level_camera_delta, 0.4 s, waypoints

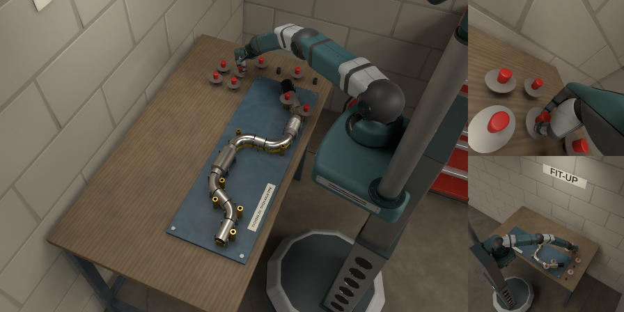R 31 1266 1428, 0 100 0, -45 0 89, 7, tips 15 31 125, 15 61 126, 6 44 71. Base. Camera 2162, 0 80 60, 100 0 0

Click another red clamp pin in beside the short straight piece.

R500452498500500500493t501517495i502483494m500500496 B500500500
